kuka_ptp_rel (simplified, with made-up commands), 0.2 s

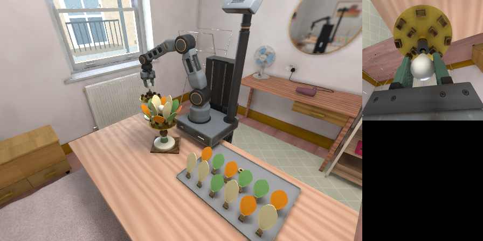R joints 77 14 103 0 64 -156, 158 -417 1083, -1 1 -100, 98 -18 -1, 40. Torso joints 533. Base. Camera 859 657 1573, -58 -61 -54, -72 70 -1

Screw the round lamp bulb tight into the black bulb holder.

PTP_REL {A1 0.04, A2 0.07, A3 0.67, A4 0.01, A5 -0.73, A6 -0.04}
GRIP(37.6)
